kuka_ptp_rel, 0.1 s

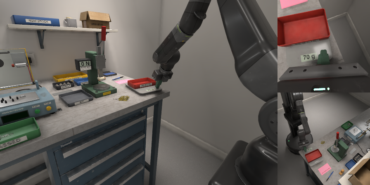R joints 16 48 82 -1 23 1, 656 -237 34, 45 -13 -88, -28 -96 0, 0. Torso joints 491. Camera 105 428 324, 69 -63 -37, -67 -74 2

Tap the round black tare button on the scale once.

PTP_REL {A1 0.00, A2 -0.10, A3 0.01, A4 0.01, A5 0.09, A6 -0.01}
